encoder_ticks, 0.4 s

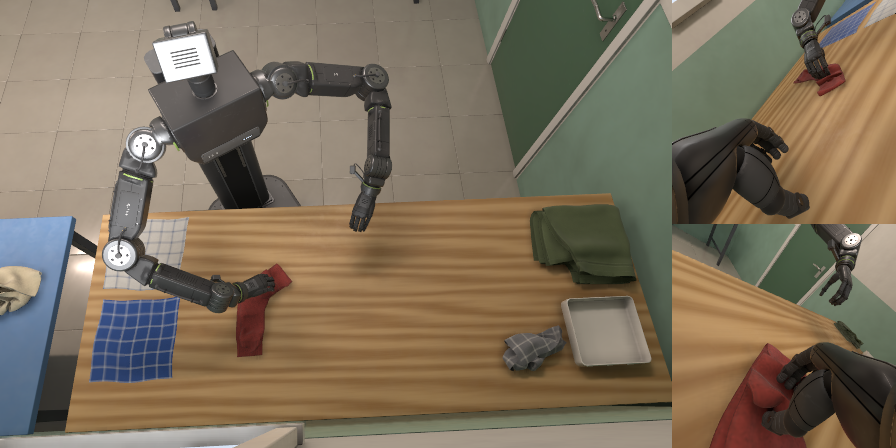R joints 54 47 -80 86 113 -49 -74, 473 -137 804, 0 14 -99, -2 99 14, 36, tips 13 13 104, 18 62 106, 4 62 105, -11 62 103, -23 64 92. L joints 35 69 -49 109 91 -43 -30, 475 240 902, 8 -12 -99, -57 81 -14, 52, tips 12 -7 105, 18 -71 105, 3 -72 105, -11 -72 102, -23 -72 92. Torso joints 739. Base. Camera 909 -119 2217, -32 20 -92, 54 84 0
2666,2583,1134,3025,3328,1487,1202,36,13,13,104,18,62,106,4,62,105,-11,62,103,-23,64,92,2444,2831,1491,3292,3079,1555,1704,52,12,-7,105,18,-71,105,3,-72,105,-11,-72,102,-23,-72,92,739,0,0,2048

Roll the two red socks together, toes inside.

2771,2585,1047,3096,3201,1472,1384,40,13,14,104,18,66,106,4,66,105,-11,66,102,-23,68,92,2444,2831,1491,3294,3080,1555,1705,52,13,-7,105,18,-71,105,3,-72,105,-11,-72,102,-23,-75,91,739,0,0,2048
